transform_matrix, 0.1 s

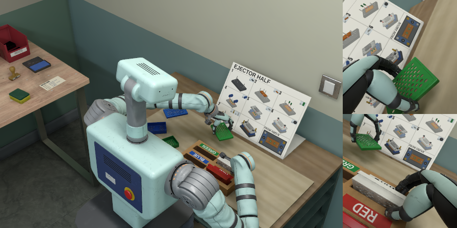R 426 -105 72, -1 42 -91, 100 2 0, 38, tips 13 14 104, 18 65 105, 4 64 105. L 561 81 84, 1 0 -100, -89 46 0, 62, tips 13 -2 105, 17 -76 106, 3 -76 105. Base. Camera -638 -813 1353, 55 56 -62, 70 -71 -2
right matrix: -0.016 1.000 -0.011 0.426 0.906 0.019 0.422 -0.105 0.423 -0.003 -0.906 0.072; gripper: 0.038; thumb: 0.013 0.014 0.104; index: 0.018 0.065 0.105; middle: 0.004 0.064 0.105
left matrix: -0.465 -0.885 0.008 0.561 -0.885 0.465 0.005 0.081 -0.008 -0.005 -1.000 0.084; gripper: 0.062; thumb: 0.013 -0.002 0.105; index: 0.017 -0.076 0.106; middle: 0.003 -0.076 0.105
base: 0.000 0.000 0.000

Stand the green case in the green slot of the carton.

right matrix: -0.016 1.000 -0.010 0.426 0.906 0.019 0.422 -0.105 0.422 -0.003 -0.907 0.083; gripper: 0.041; thumb: 0.013 0.013 0.104; index: 0.018 0.066 0.105; middle: 0.003 0.065 0.105
left matrix: -0.598 -0.802 -0.001 0.539 -0.802 0.598 -0.001 0.100 0.002 0.000 -1.000 0.096; gripper: 0.047; thumb: 0.014 -0.021 0.104; index: 0.017 -0.063 0.105; middle: 0.004 -0.069 0.105
